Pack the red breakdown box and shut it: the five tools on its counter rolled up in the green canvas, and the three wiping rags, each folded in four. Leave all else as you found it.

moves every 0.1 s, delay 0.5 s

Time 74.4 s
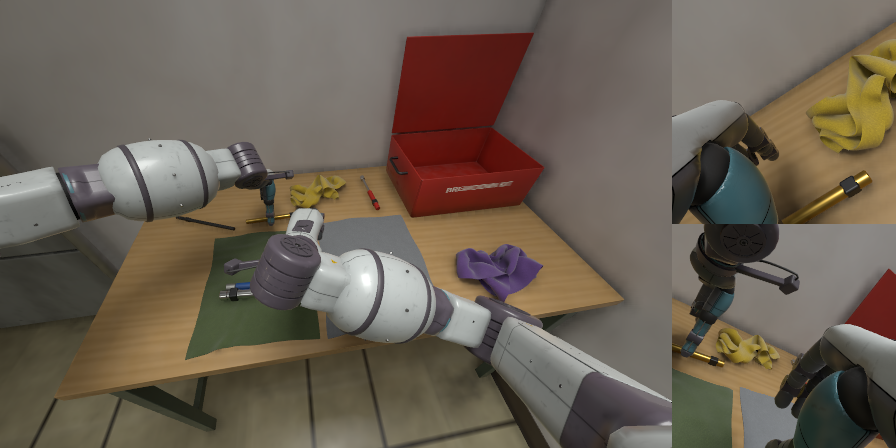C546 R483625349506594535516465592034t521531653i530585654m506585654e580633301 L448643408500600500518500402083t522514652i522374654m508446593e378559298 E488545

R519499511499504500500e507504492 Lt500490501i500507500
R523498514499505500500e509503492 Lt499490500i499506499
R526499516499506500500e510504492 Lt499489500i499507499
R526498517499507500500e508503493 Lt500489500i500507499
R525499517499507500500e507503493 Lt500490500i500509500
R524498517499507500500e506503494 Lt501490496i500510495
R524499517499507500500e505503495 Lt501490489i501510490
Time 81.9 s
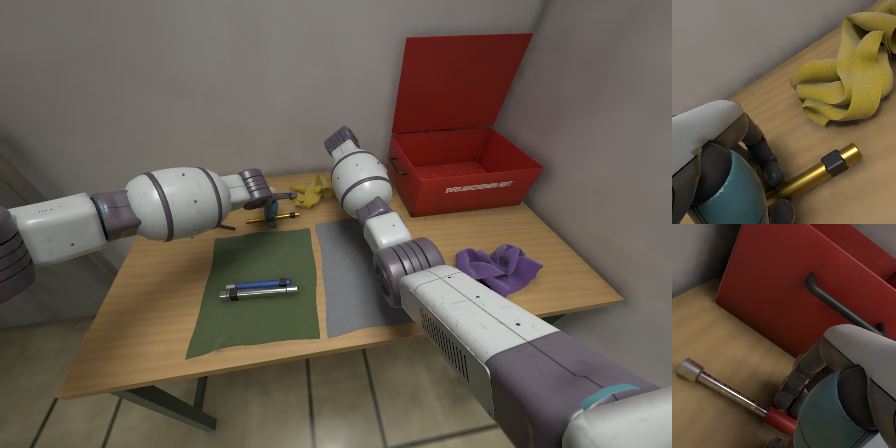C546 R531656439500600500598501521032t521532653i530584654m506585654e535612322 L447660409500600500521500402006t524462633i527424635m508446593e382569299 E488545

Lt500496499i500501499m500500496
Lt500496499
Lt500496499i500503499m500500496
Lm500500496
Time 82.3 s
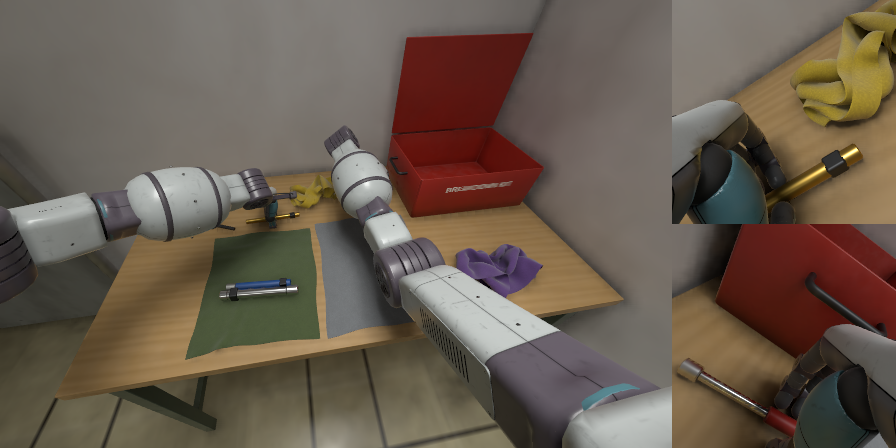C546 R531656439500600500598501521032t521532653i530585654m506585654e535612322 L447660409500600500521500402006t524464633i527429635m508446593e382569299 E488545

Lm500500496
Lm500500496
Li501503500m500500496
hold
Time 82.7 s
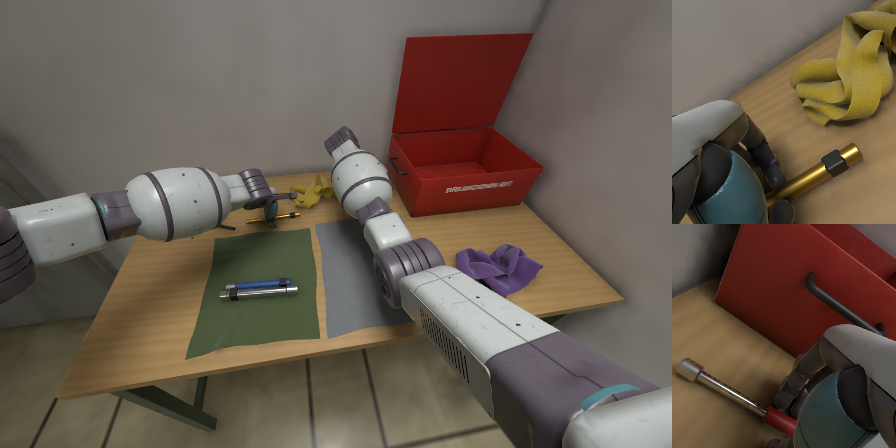C546 R531656438500600500598500521032t522532653i530585654m506585654e535612322 L447660409500600500521500402004t524462632i527429634m509446590e382569299 E488545

Lm500500496
hold
Lt501496499i500503499m500499497
Rt500503500i500497500m500497500
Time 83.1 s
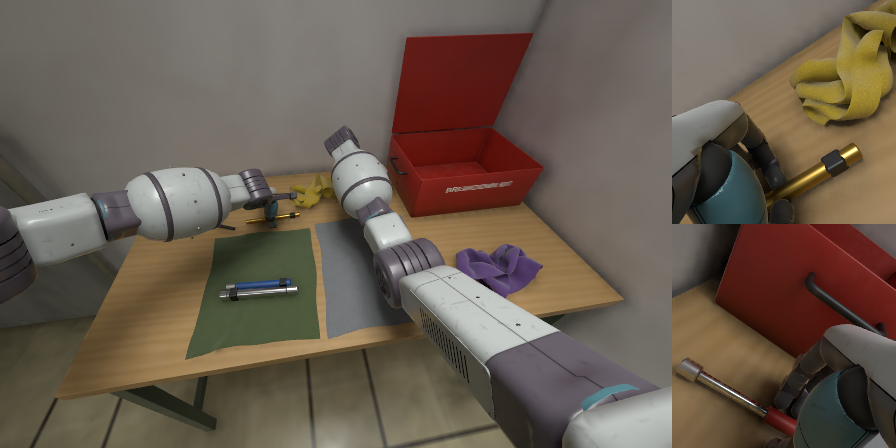C546 R531656438500600500598500521033t522532653i530585654m506585654e535612322 L447660409500600500521500402003t524462632i527430634m509446585e382569299 E488545

Rt500504500i500496500m500496500
Rt500505500i500495500m500496500
Rt500505500i500495500m500496500
Rt500505500i500495500m500496500
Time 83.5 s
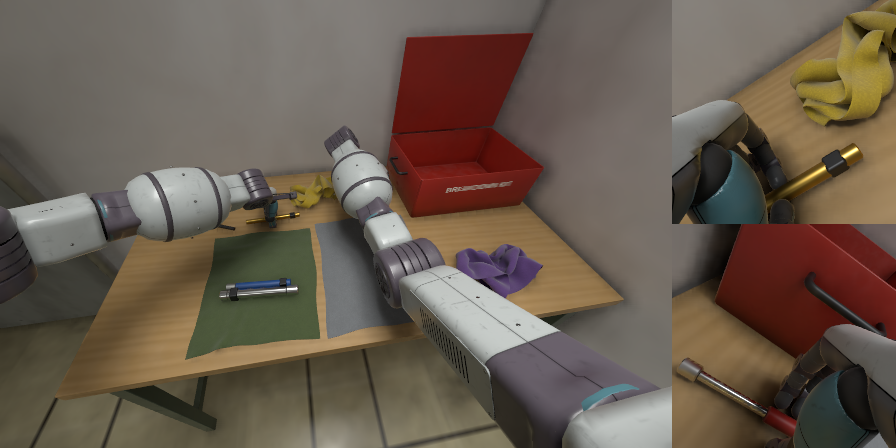C546 R531656438500600500598500521032t522532653i530584654m506585654e535612322 L447660409500600500521500402003t524462633i528430634m509445580e382569299 E488545

Rt500505500i500495500m500496500
Rt500506500i500495500m500495500
Rt500506500i500495500m500495500
Rt500506499i500495500m500495500
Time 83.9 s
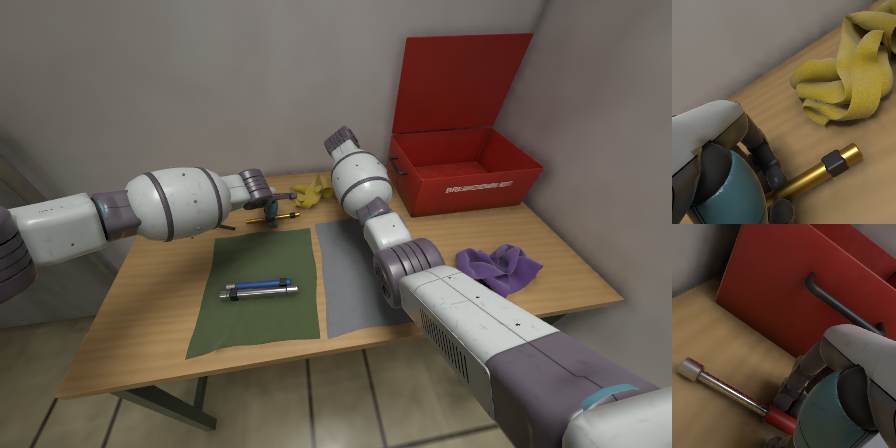C546 R531656438500600500598501521027t521534653i530581655m506581654e535612322 L447660409500600500521500402003t524461633i528430634m509444579e382569299 E488545

Ri500498499m500500499
Rt501511497i500495498m500498499
Rt501517495i500491497m500496498
Rt502518494i500490496
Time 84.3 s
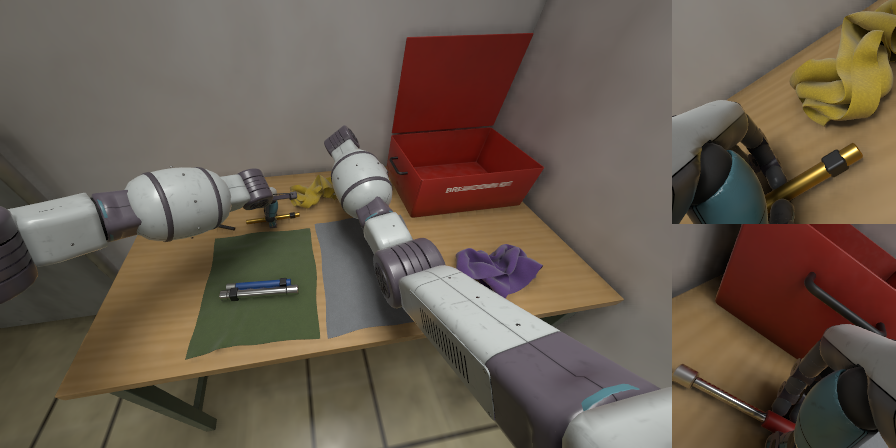C546 R531656438499600500598501521017t521538654i530575655m506576654e535612322 L447660409500600500521500402003t524461633i527430634m509444579e382569299 E488545

Rt501518494i500489496m501494497
Rm501494498
hold
hold
R501500501 L500502500
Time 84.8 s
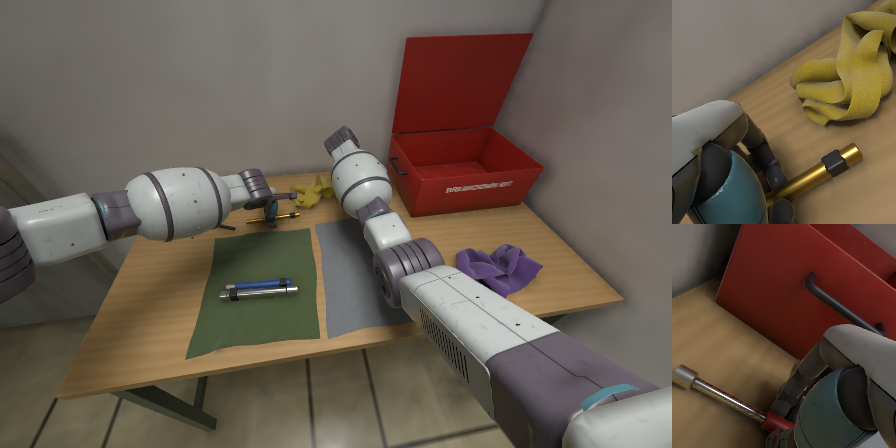C546 R531656438499600500598501521013t522540654i530573655m506575654e535612322 L447660409500600500521500402003t524461633i527430634m509444579e382569299 E488545

R500498501 L500499500
R500495501 L500496500
R500492500 L500493500
R500490499 L500490500t501495499i501505499
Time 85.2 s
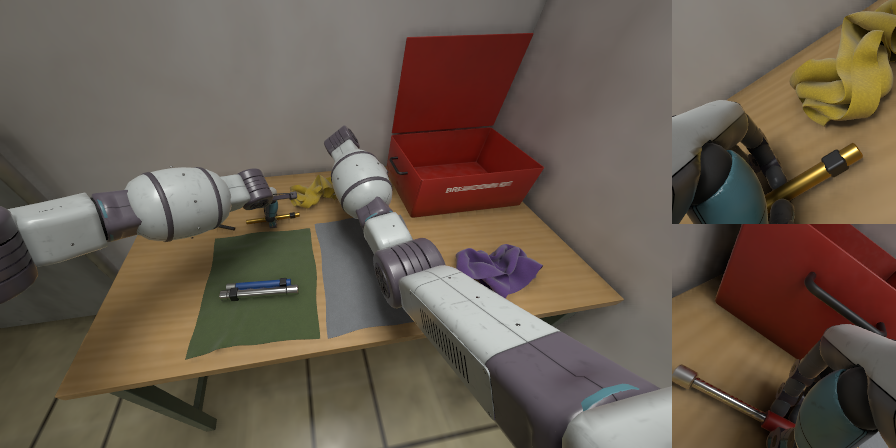C546 R531656438500600500598500521012t522541653i531573654m506574654e535612322 L447660409500600500521500402003t524461633i527430634m509444579e382569299 E488545

R500490499 L500489500
R500491500 L500489499e498491501
R500492500 L500491499t500496499
R500492500e504499501 L500492500t499497499i500502499m500500501
R500492500e504498501 L500492500t499500501i499499502m500501514
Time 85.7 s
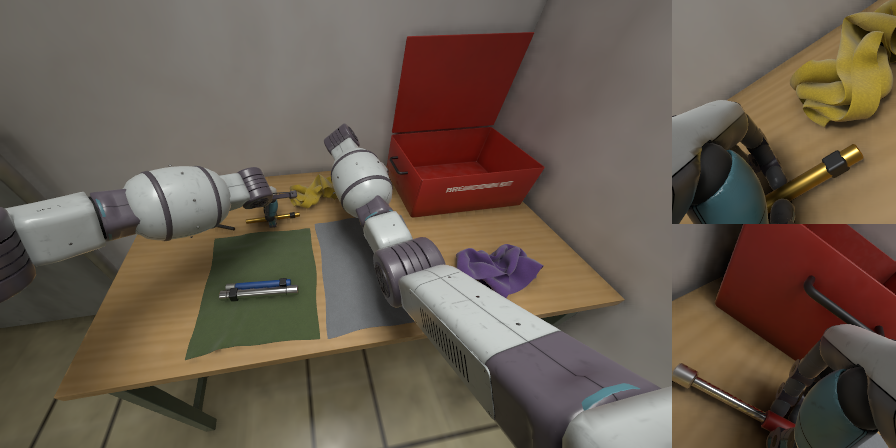C546 R531654438500600500598500521012t522541653i531573654m506575655e535611322 L447659409500600500521500402003t524461633i527430635m509444579e382568298 E488545

R500491500 L500491500t499498501i499500502
R500493500500500500500t502517495i499489496m500493497 L500492500t500496501
R500496500 Lt500495501i500501500
Lt500495501
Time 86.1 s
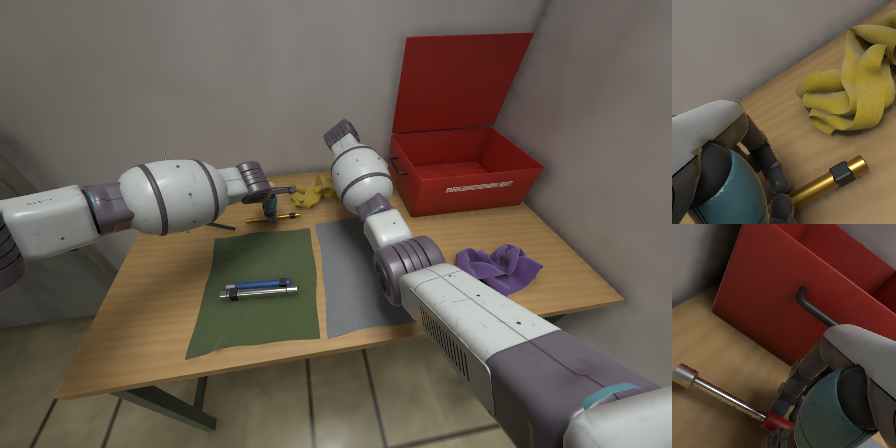C546 R531650438500600500598500521012t522541653i531573654m506575655e535611322 L447655409500600500521500402000t525457632i528434634m509444579e381565299 E488545

Lt500500499
R500498500500499500500 L500500500t500499499i500503499m500500498
R498489499500497500500 Li501503498m500500496
R496480497500493500500 Lt501497499i501504498
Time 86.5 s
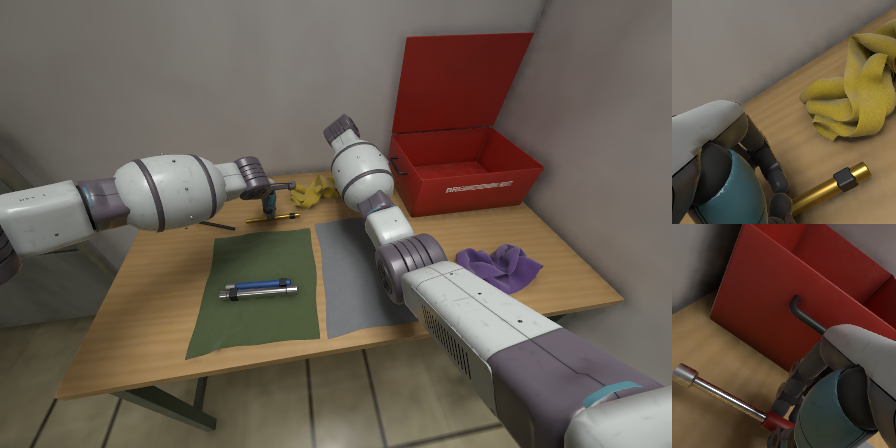C546 R531647438500600500598500521012t522541653i530573654m506574655e536610323 L447652409500600500521500402000t524454633i528434636m509446592e380564298 E488545

R494471495500489500500 Lt500498499i500502499m500500496
R493469493500485500500 Lm500500497
R493473493500484500500 Lm500500497
R493483492499483500500
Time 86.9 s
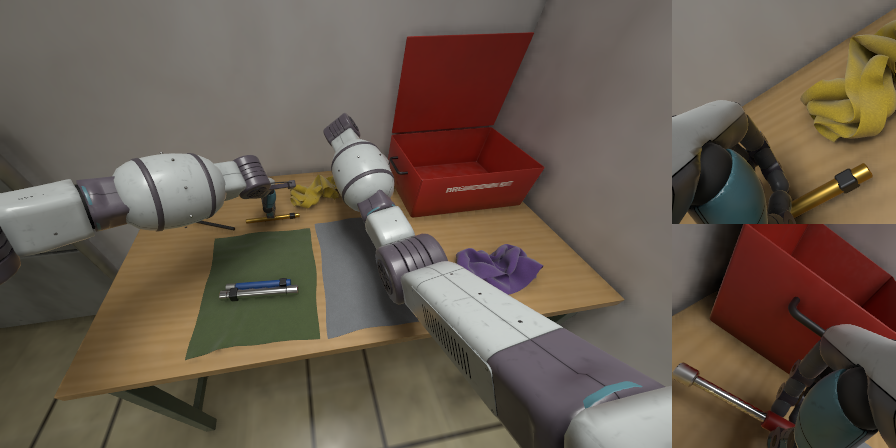C546 R531646438500600500598500522012t522541653i530573654m506574654e536610323 L447651409500600500521500402000t524452633i528435636m509446591e380564298 E488545

R493491492499483500500
R493492492499482500500
R494493491500483500500
R495493491500483500500 Li500501499
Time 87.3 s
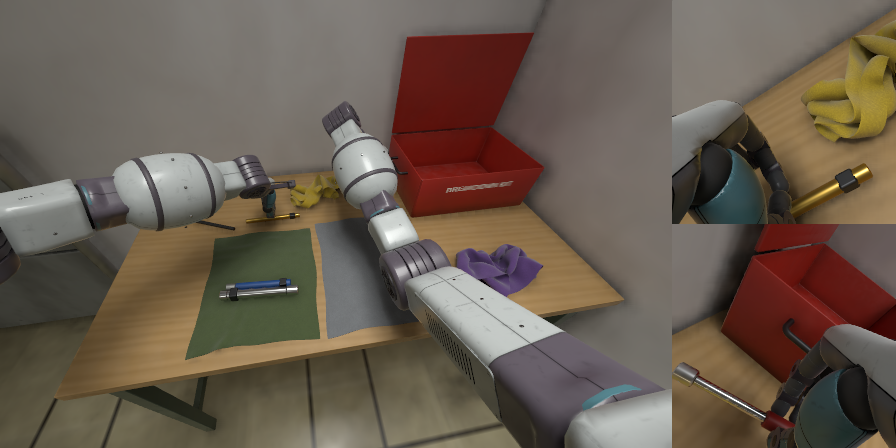C546 R528635437500600501593500538012t522541653i530573654m506574654e538613321 L447651409500600500521500402000t524452633i528435635m509445587e380564298 E488545

R495495490500483501500
R495495491499482501500
R496496491499482500500e517510493
R496496491500483500500e520508494
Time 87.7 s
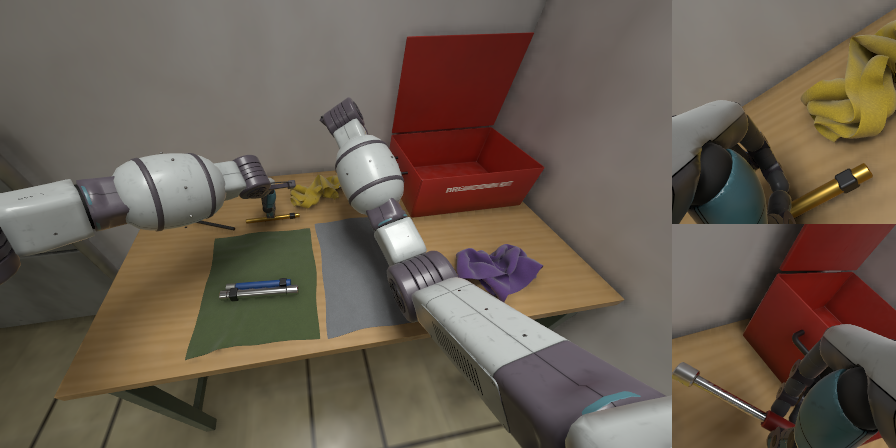C546 R525631433501600500581500559012t522541653i530573654m506574654e543618318 L447651409500600500521500402000t524452633i528435635m509445586e380564298 E488545

R496497490500483500500e526506495
R496496490500483501500e530503496
R497497490499483501500e527503496
R497498490499483501500
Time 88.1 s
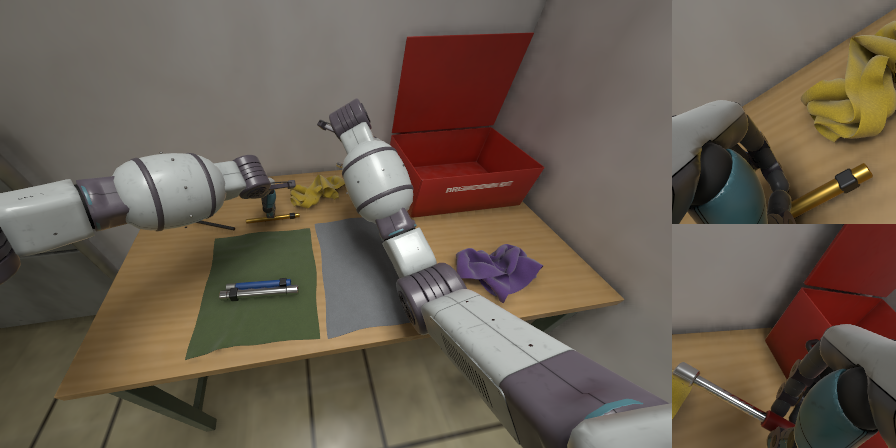C546 R523629430500600500564500577012t522541653i530573654m506574654e548623314 L447651409500600500521500402000t524452633i528435635m509445585e380564298 E488545

R496499490499482501500
R496499490500482501500 Lt500499499
R497498490500483501500
R498499490500484501500
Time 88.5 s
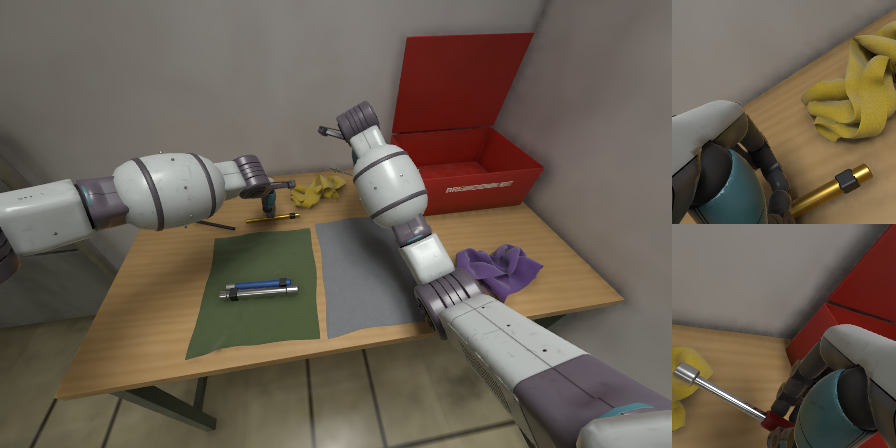C546 R522627426501600500544499590012t522541653i530573654m506574654e557626312 L447651409500600500521500402000t524452633i528435635m509445585e380564298 E488545

R499499492499486500500
R499500494499489500500
hold
hold
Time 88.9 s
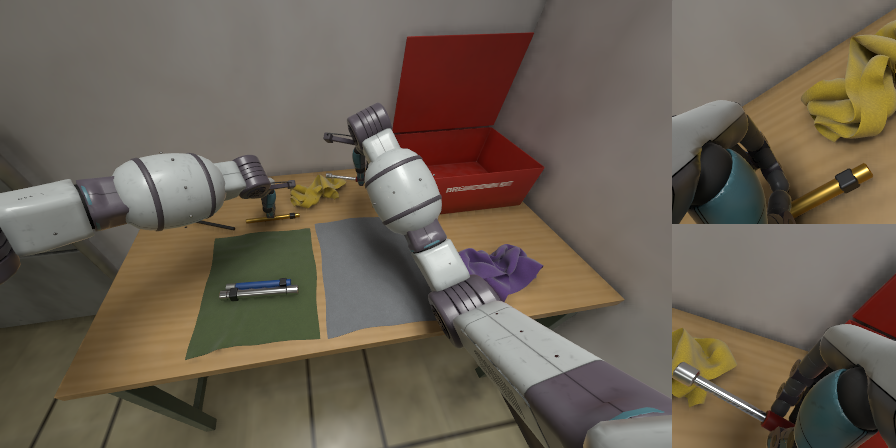C546 R520626421500600500520500598012t522541653i530573654m506574654e565628310 L447651409500600500521500402000t524452633i528435635m509445585e380564298 E488545

R500500500500500501500
hold
hold
Re511494503
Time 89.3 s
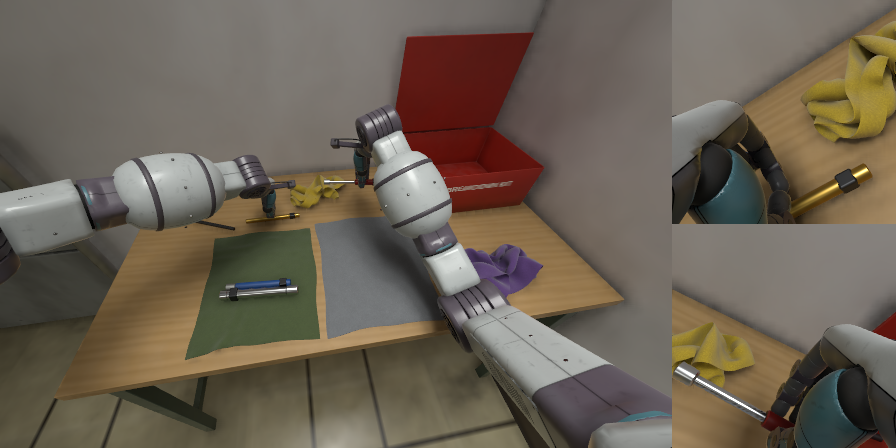C546 R519626418501600500502500600012t522541653i530573654m506574654e569629308 L447651409500600500521500402000t524452633i528435635m509445585e380564298 E488545

Re526487507
R501499501e536480510
Re538477511
Re537474511
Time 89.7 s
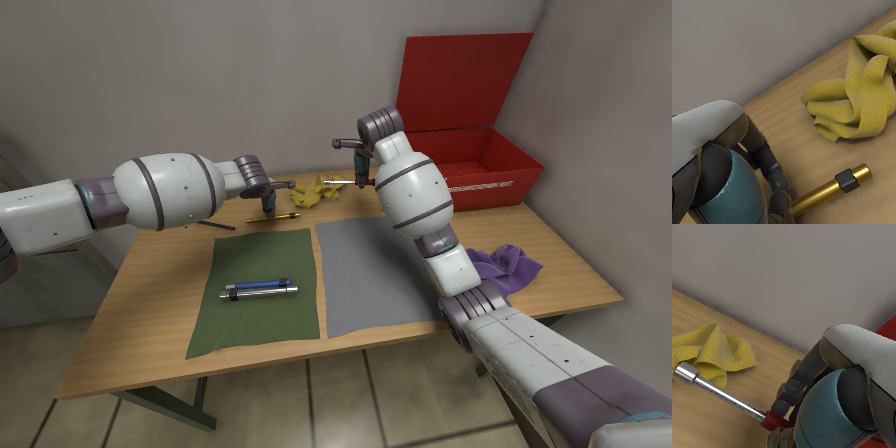C546 R519626418500600500502500600012t522541653i530573654m506574654e570630307 L447651409500600500521500402000t524452633i528435635m509445585e380564298 E488545

Re535473511
R499499500e533471510
Re531470510
Re529468510
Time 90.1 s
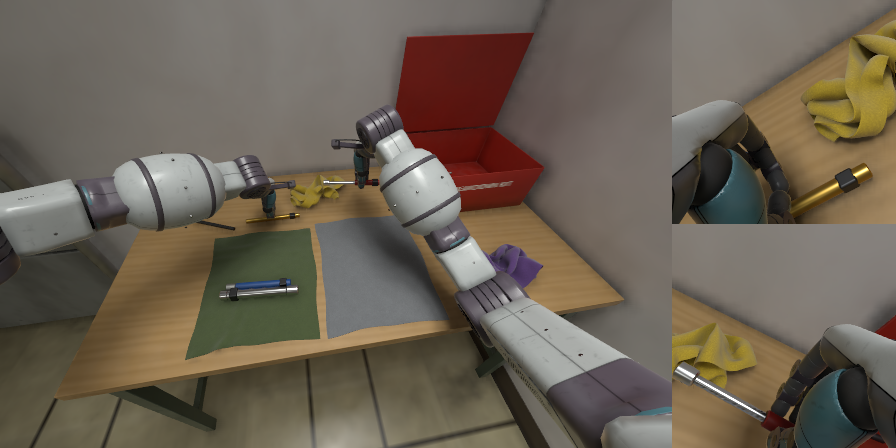C546 R519627418500600500502500600012t522541653i530573654m506574654e578625309 L447651409500600500521500402000t524452633i528435635m509445585e380564298 E488545

Re527468509
Re525467509
Re523466509
Re521466508
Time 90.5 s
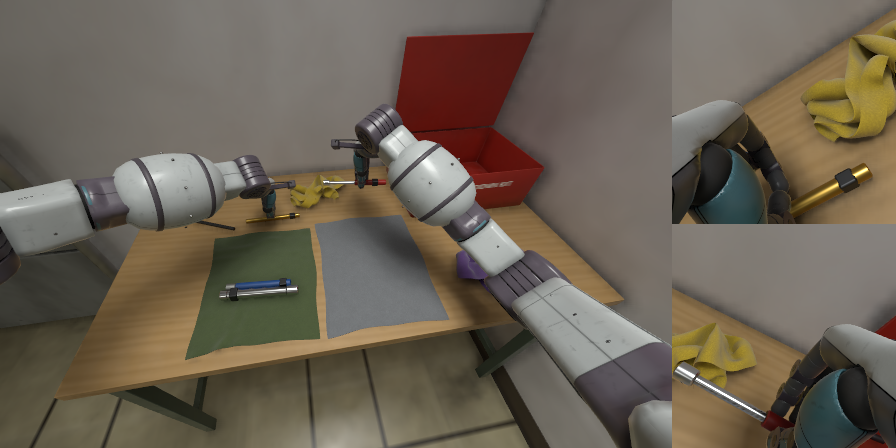C546 R519627418501600500502500600012t522541653i530573654m506574654e592615314 L447651409500600500521500402000t524452633i528435635m509445585e380564298 E488545

Re518465508
R500499500e516465508
Re515465507
Re512466507
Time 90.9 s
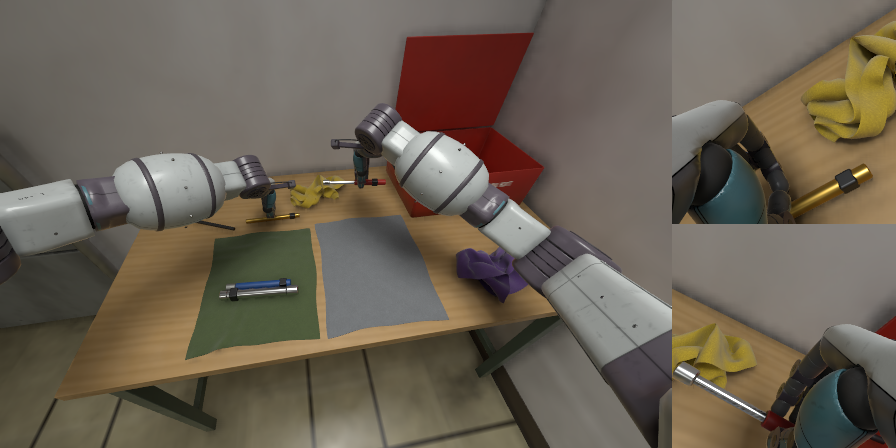C546 R519627418501600500503500600012t522541653i530573654m506574654e602602318 L447651409500600500521500402000t524452633i528435635m509445585e380564298 E488545

R500498500500499501500e511465506
Re509466506
Re507466506
Re505466506
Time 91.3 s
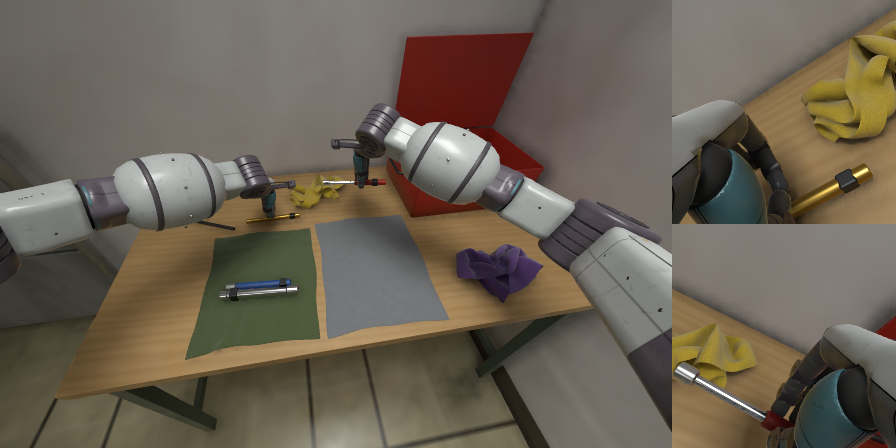C546 R519627418501600500503500600012t522541653i530573654m506574654e609588321 L447651409500600500521500402000t524452633i528435635m509445585e380564298 E488545

Re503466506
R500499500e501466506
Re500467505
hold
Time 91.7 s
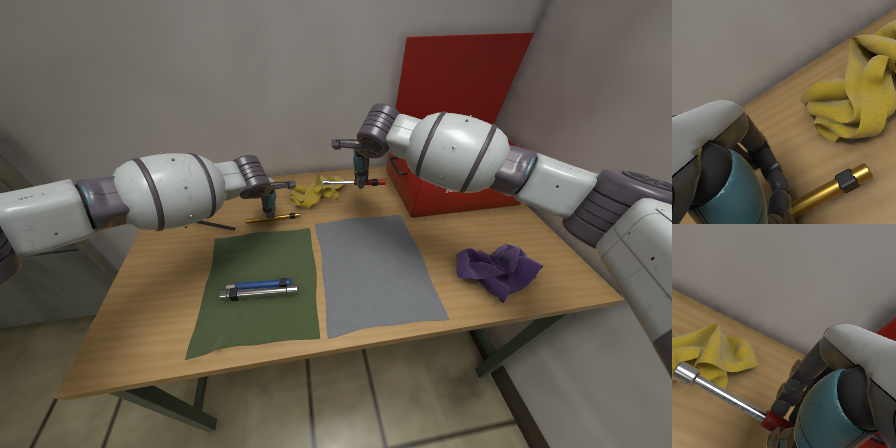C546 R519626418500600500502500600012t522541653i530573654m506574654e614575324 L447651409500600500521500402000t524452633i528435635m509445585e380564298 E488545

hold
Re499497501
hold
hold
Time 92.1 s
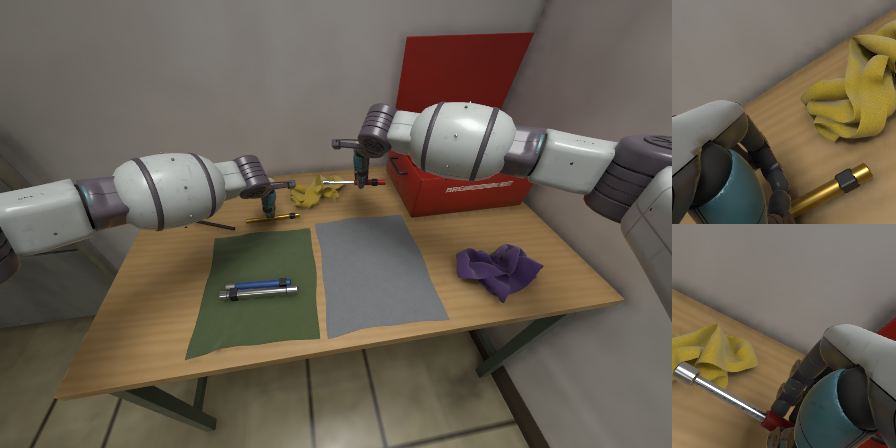C546 R519626418500600500502500600012t522541653i530573654m506574654e615561326 L447651409500600500521500402000t524452633i528435635m509445585e380564298 E488545

hold
Lt501499500i500501501
R500500500 Lt501505507i498490511m500501510
Lt499522518i496468520m498492539
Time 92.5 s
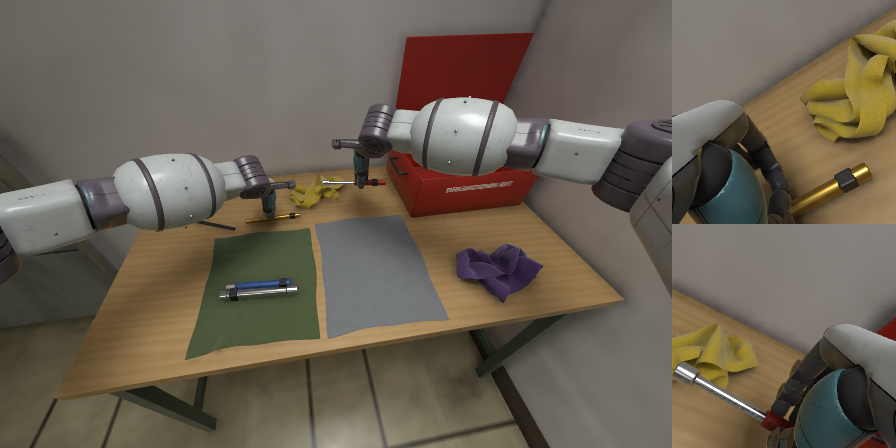C546 R519627418500600500502500600012t522541653i530573654m506574654e615556327 L447651409500600500521500402000t524452633i528435635m509445585e380564298 E488545

Lt498548520i500451518m497461561
Lt497552511i504453506m497432554
Lt499534501m499442527
Lt499517497i503485496
Lt500507498m500483500
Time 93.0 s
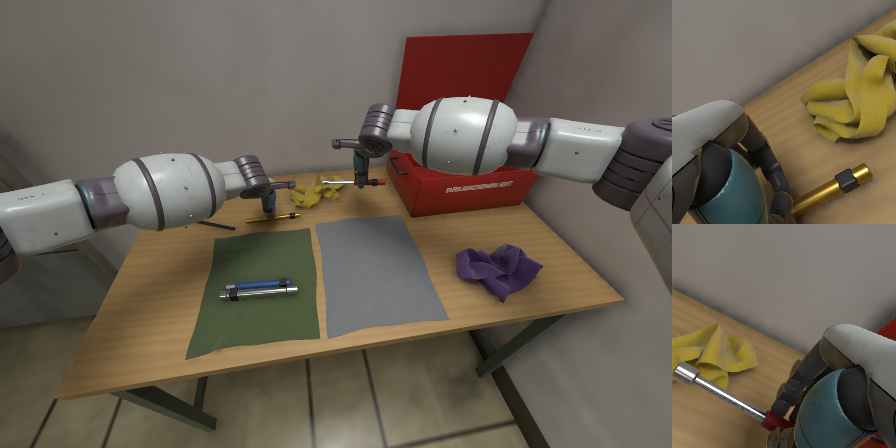C546 R519627418500600500502500600012t522541653i530573654m506574654e615555327 L447651409500600500521500402000t524455637i526429644m509447592e380564298 E488545

Li501496499
hold
hold
hold
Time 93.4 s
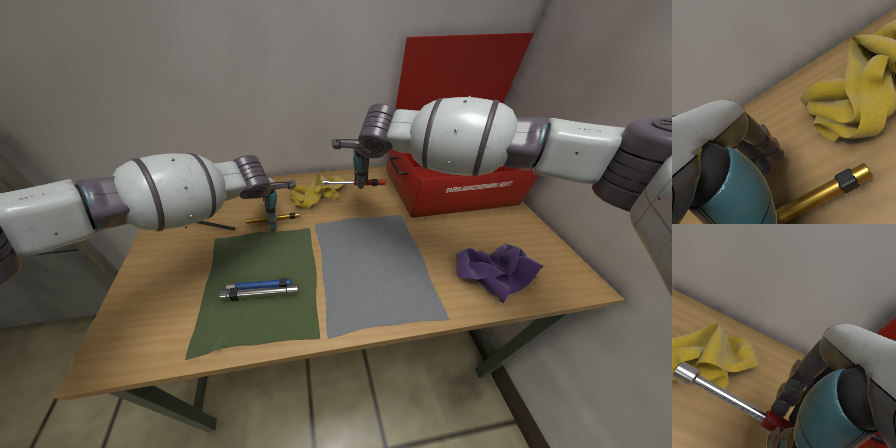C546 R519627418500600500502500600012t522541653i530573654m506574654e615555327 L447651409500600500521500402108t522508653i529376655m506383655e380564298 E488545

hold
hold
hold
hold
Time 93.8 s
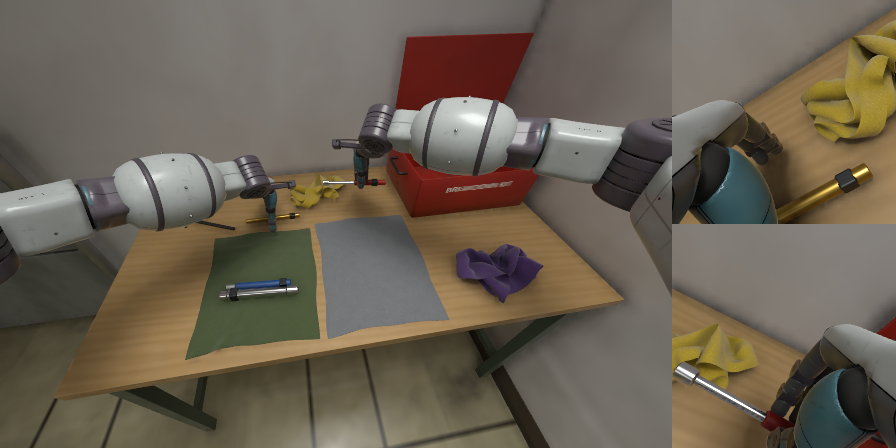C546 R519627418500600500502500600012t522541653i530573654m506574654e615555327 L447651409500600500521500402119t522514652i530370653m505370655e380564298 E488545

hold
R500500489 L501499500t500492501i500506501m500503499
R500500477501499500500 L501498500t500488501i500509501m500506499
R500500464503498500500 L502497500500499500500t500487501i500511501m500509500
R499499456504497500500e520500487 L503496500t499488500i500510500m500510500
R496500451504497500500e520499487 L504496501t499489500i500510500m500511500
R494500450503497500500e517500488 L504496501t500489500i500510500m500511500
R491502451503497500500e513503490 L504497501500499500500t500489500i500510500m500511500
R488501452503497500500e508504493 L504496501t500489500i500511500m500510500
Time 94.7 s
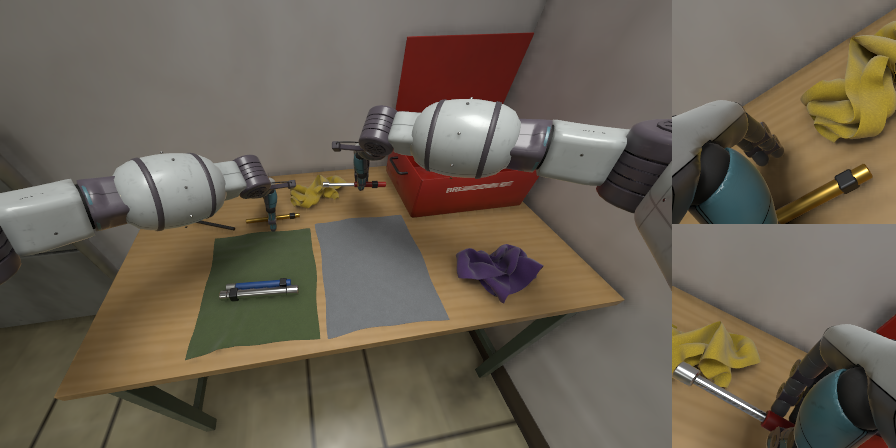C546 R519627414500600500502500600012t522541653i530573654m506574654e617556325 L447651409500600500521500402110t522506653i530377655m505373654e380563298 E488545

R486502452504498500500e504506496 L505497501t500489500i500511500m500510500
R484502453504498500500e500507499 L506497501t500491500i500511500m500511500
R481503454505498500500e495509503 L507498501t500492500i500510500m500511500
R479503455505499500500e489510507 L506499501500499500500t500492500i500511500m500511500
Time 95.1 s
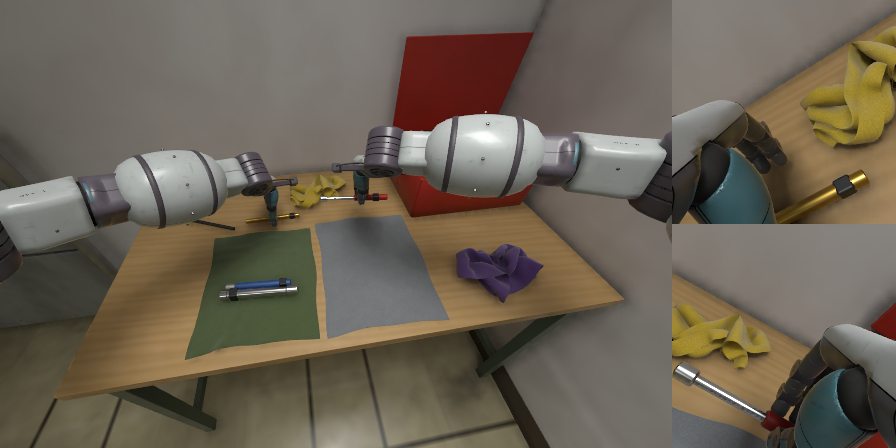C546 R518626396500600507498493600012t522541653i530573654m506574654e625556320 L449649409500600500522500402082t521492653i530390655m506387654e381563299 E488545

R476504459505500500500e483512511 L507499501t500492500i500506500m500511500
R474503464504500500500e477513513 L507498502t500497500i500506500m500505500
R471505467504500500500e472515516 L508499501t500498500m500505500
R469506469504500500500e467516518 L508499501t500497500m500503500
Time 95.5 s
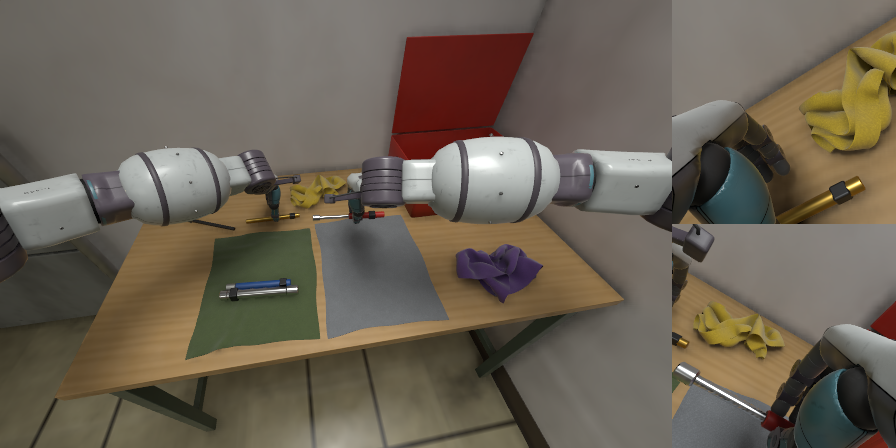C546 R513627377499599513495487599012t522541653i530573654m506574654e627559318 L451648410500600500522500403056t521478653i530404655m506400654e382562300 E488545

R468507470505500500500t501516495m500493496e463517519 L508500500t500498500i500503499m500501500
R467506473505500500500e460518518 L508499501t501500500i500501500m500501500
R466507473505500500500e457519517 L508499501t501500500
R465509474504500500500e454520515 L509500501t500496500i500502500m500502500
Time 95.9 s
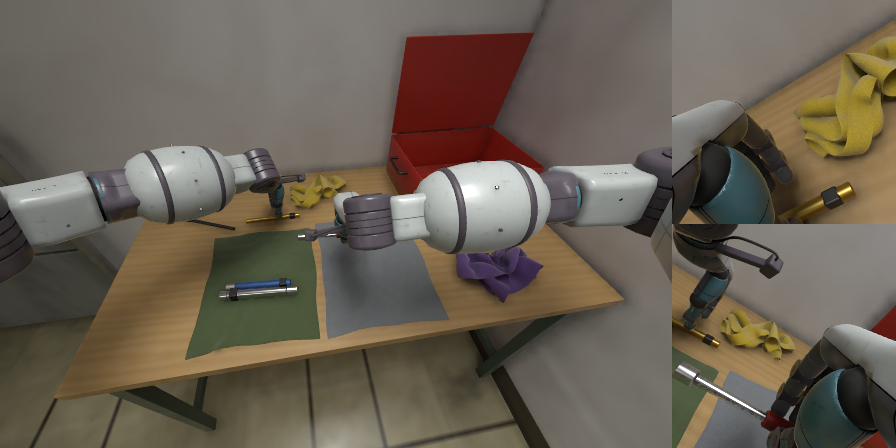C546 R504628361499598520494480598012t522541653i530573654m506574654e621563321 L453648410500600500523500403036t521470653i530414655m506413654e384562301 E488545

R465510475504500500500e453521513 L508500501t499499500i500499500m500501500
R465510477505500500500e452521511 L508499501i500499500
R465512477505500500500e451521509 L508500500t500501500
R464513479505500500500e450520506 L507499501
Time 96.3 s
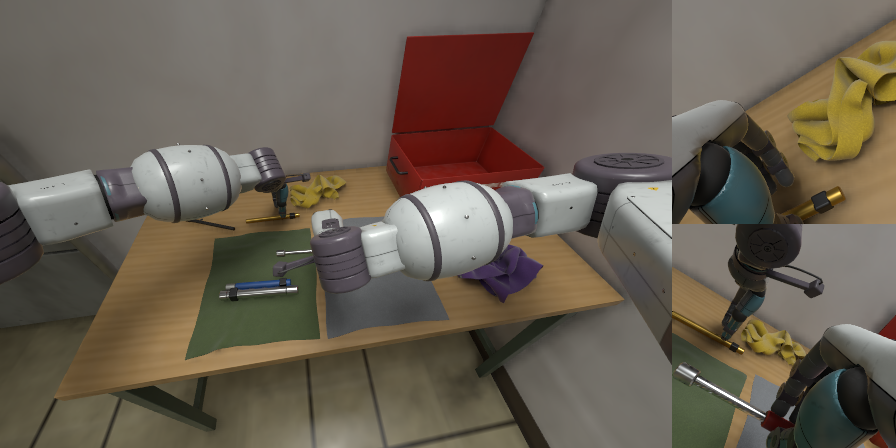C546 R491630349498596527494473596012t522541653i530573654m506573653e607570328 L457647410500600500523500403031t521468653i530418654m506415654e386562302 E488545

R465515482505500500500e452520503 L506500500
R468515485505500501500e457519500 L504499500
R476515489504500500500e469515499 L502501500
R485512494503500500500e479510499
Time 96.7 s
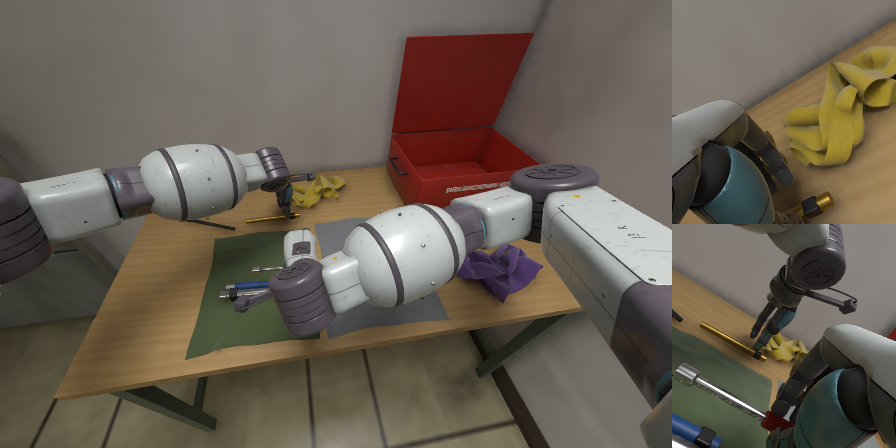C546 R477634340498594533494467594012t522541653i530572654m506573653e589578334 L460647411500600500523500403029t521467653i530417655m506417654e388563304 E488545

R490511496502499500500e487507499 L500501500
R492512497502499501500e491508498
R492511497e491507497 L500501500
R493512497501500500500e491507497 L500501500
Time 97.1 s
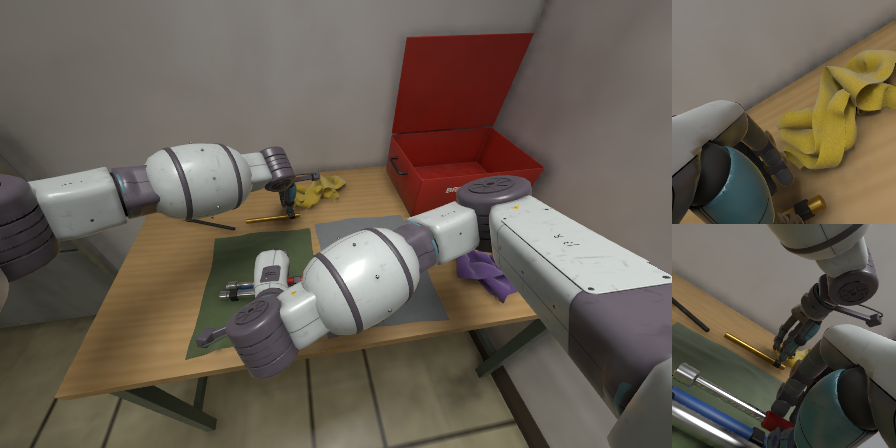C546 R463639333498592539494461592012t522541653i530572654m506573653e570586335 L462647411500600500523500403029t521467653i530417655m506417654e390563305 E488545

R494513498501500500500e492507497 L500503500
R494513499502500500500 L500502500
R495511499 L500502500
R496508499
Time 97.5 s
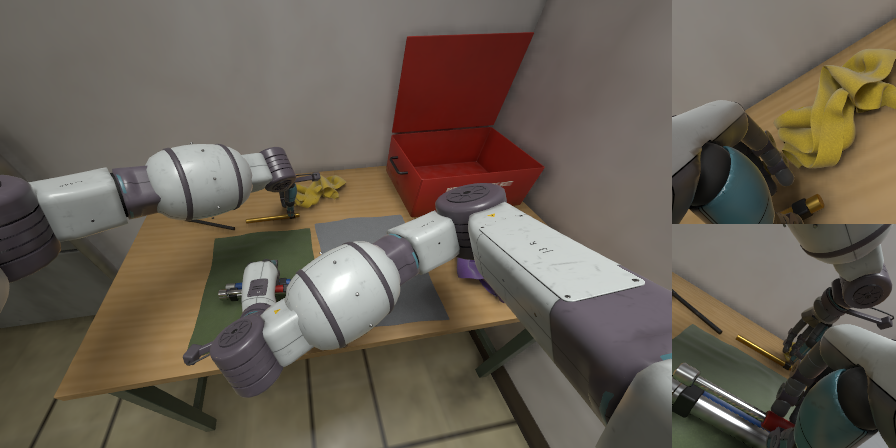C546 R458644331497590543494457590012t522541653i530572654m506573653e563590335 L462647411500600500523500403029t521467653i530417655m506417654e389563305 E488545

R498504499
Rt500517495m501494498 L500500500
hold
hold
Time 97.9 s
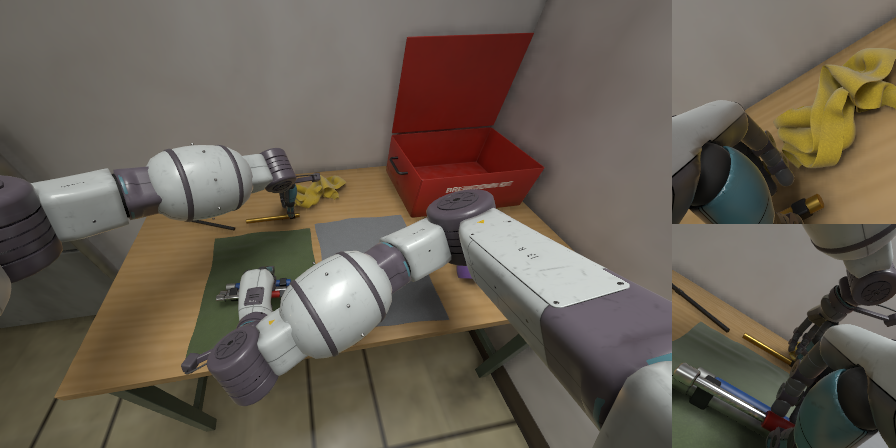C546 R455649330497589545494455589012t522541653i530572654m506573653e560593334 L462648411500600500523500403029t521467653i530417655m506417654e390563305 E488545

Rt500509498i500494499m500497499
Rt501500500i500500501m499500500
Rt500499500i500501500
Ri500501499m500501499
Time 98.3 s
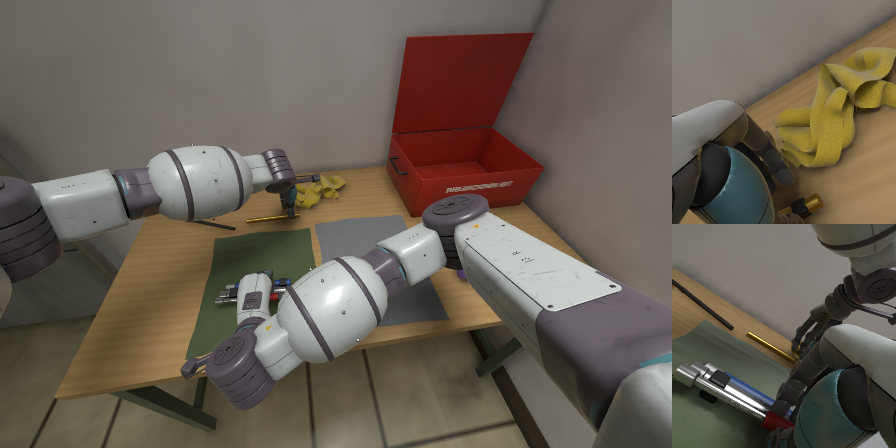C546 R454652330497589545494455589012t522541653i530572654m506573653e558595333 L462648411500600500523500403029t521467653i530417655m506417654e390564305 E488545

Rt500500499i500501499
Rt500499500i500502500m500502500
Rt500496500i500506500m500506501
Ri500506500
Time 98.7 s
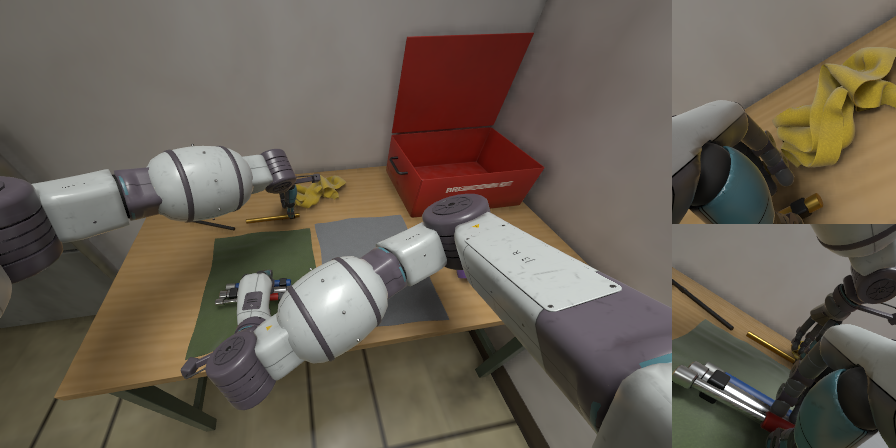C546 R454652330497589545494455589013t522540654i530573655m506574654e559595333 L462648411500600500523500403029t521467653i530417655m506417654e390564305 E488545

Ri500505500
Rt500499500m500502500
hold
hold
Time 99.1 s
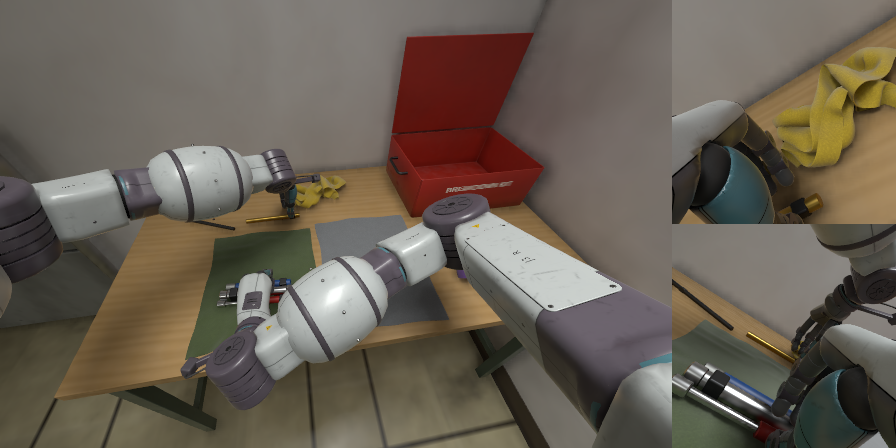C546 R454651330497589545494455589016t522539653i530574654m506575653e558595333 L462648411500600500523500403029t521467653i530417655m506417654e390564305 E488545

hold
hold
R501495499499500500500t500498500i500501500m500501500
R501489497498500500500i500502500
R503482496496499500500t500496500i500504500m500503500e505490504
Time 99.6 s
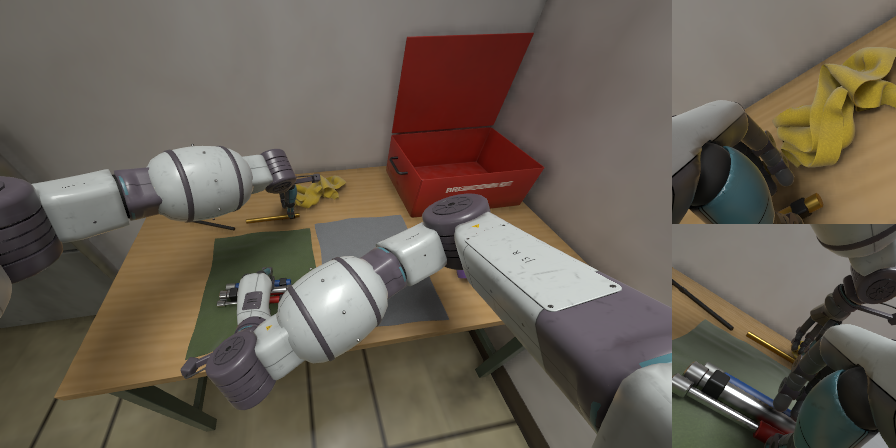C546 R454651330497589545494455589026t522535653i530581654m506581654e558595333 L462648411500600500523500403029t521467653i530417655m506417654e390564305 E488545

R505478497493499500500t500499500i500501500m500502500e510487505
R513472503490498499500t500497500i500503500m500504500e524481506
R521470508487496498500t500499500i500501500m500502500e539477505
R532471515487494498500t500497500i500503500m500503500e555471503
R539476519487494498500t500498500i500501500m500501500e565469499
R544480522488494498500t500498500i500502500m500502500e569469493
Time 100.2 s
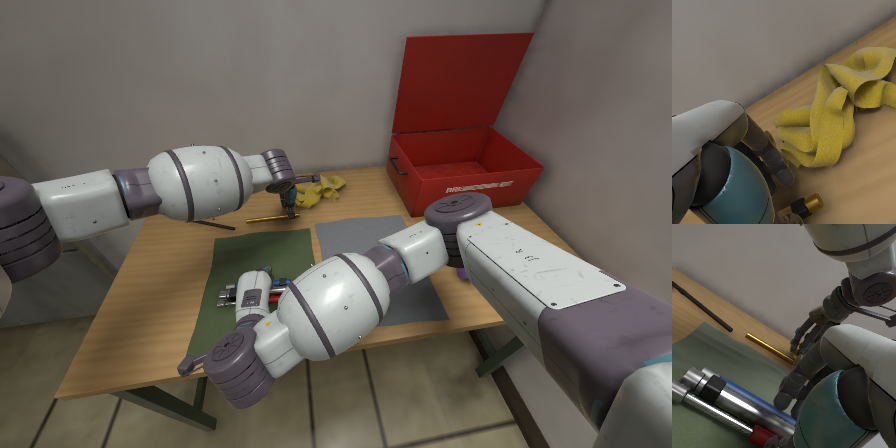C546 R455648329497590542493457590029t522533653i530583654m506583654e560593334 L462648411500600500523500403029t521467653i530417655m506417654e390564305 E488545

R544482523489494499500e569469488
R545485523491494499500t500498500e567471483
R545486523492495499500i500501500m500501500e563473479
R545488523493495498500i500501500e559475476
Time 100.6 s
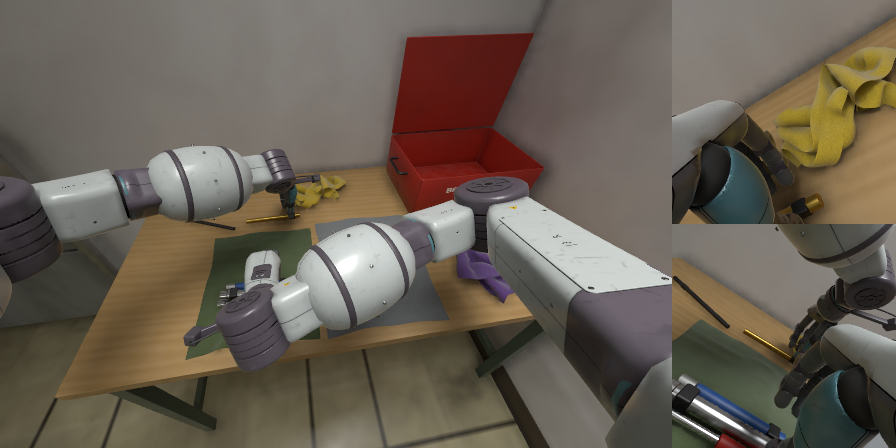C546 R463637331497596528488472595035t521531653i530585654m506586654e574584336 L462649411500600500523500403029t521467653i530417655m506417654e390564305 E488545

R545489524495496499500t500499500i500502500m500501500e555477473
R545491524496496499500t500499500e551479471
R545490525496497499500t500498500m500501500e547480470
R545491525496497499500e543482469
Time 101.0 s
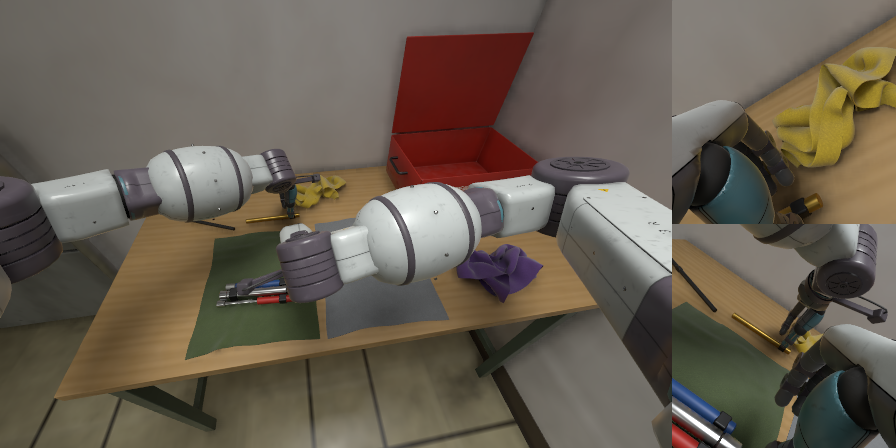C546 R480630339497599513479487597038t521529653i530587654m506588654e600572331 L462648411500600500523500403029t521467653i530417655m506417654e390564305 E488545

R545492525497497499500i499501500m500501500e540486468
R545494525498498499500m500501500e536487469
R543495524498498500500i500501500e531488470
R536497521e524492475
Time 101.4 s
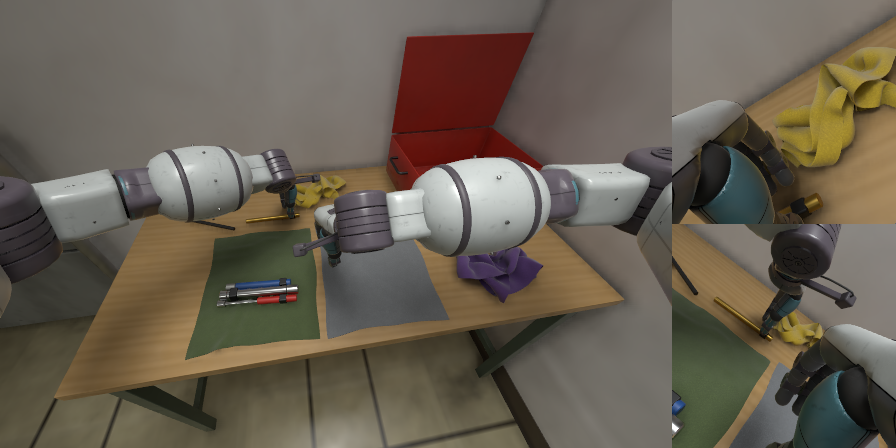C546 R498625348499600505473494596041t521527653i530589654m506589654e622563321 L462648411500600500523500403029t521467653i530417655m506417654e390564305 E488545

R528498517500499500500e517494481
R515500509
hold
R500500500
